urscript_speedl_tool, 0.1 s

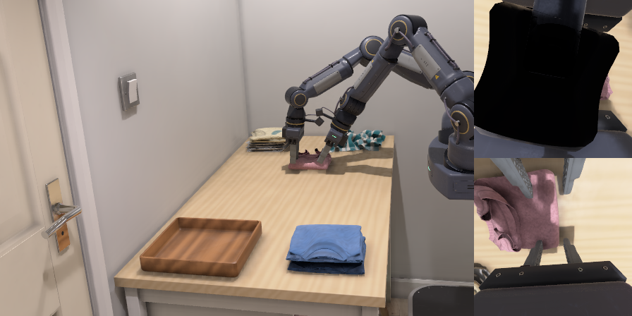R 161 590 1929, -8 100 3, -28 0 -96, 42. L 257 588 1900, -48 87 13, 27 0 96, 43. Base. Camera 634, -2 28 96, 100 8 0

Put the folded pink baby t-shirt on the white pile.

speedl(in_tool([0.011, -0.003, 0.019, -0.10, 0.03, -0.08]), a=5) # right
rq_move(165) # right
speedl(in_tool([-0.010, -0.001, 0.018, 0.00, 0.00, 0.00]), a=5) # left
rq_move(163) # left
set_base([0.000, 0.000, 0.00])
